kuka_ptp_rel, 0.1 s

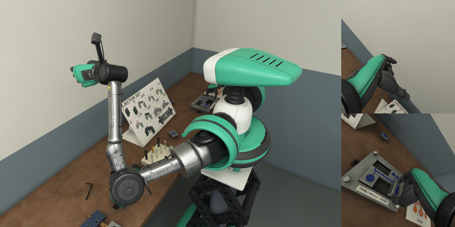R joints 36 101 -75 77 151 -22 -63, 345 -673 923, 2 -8 -100, 100 -2 3, 25, tips 15 19 124, 15 73 125, 6 45 62, -10 43 56, -22 41 51. L joints 71 60 -14 114 64 -82 115, 493 269 1479, 65 -73 -21, -71 -68 18, 72, tips 15 12 123, 16 -106 124, 6 -43 75, -10 -40 66, -21 -39 60. Torso joints 351. Base. Camera -153 745 1789, 43 -70 -57, -85 -52 0

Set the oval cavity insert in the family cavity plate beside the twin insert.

R: PTP_REL {A1 0.10, A2 -0.44, A3 -0.24, A4 -0.38, A5 0.24, A6 0.13, A7 -0.36}
R: GRIP(9.6)
L: PTP_REL {A1 -0.07, A2 0.06, A3 0.08, A4 0.02, A5 0.06, A6 0.03, A7 -0.02}
L: GRIP(71.4)
